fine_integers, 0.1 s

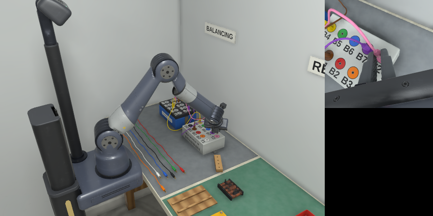R 622 -28 121, 47 44 -77, 68 -73 0, 10. Base. Camera -210 -995 966, 41 77 -49, 87 -49 -4
62172,-2808,12112,-25494,-10049,-9183,1014,0,0,0

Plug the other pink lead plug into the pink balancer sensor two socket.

62162,-2790,11021,-25416,-10022,-9323,0,9,4,-4
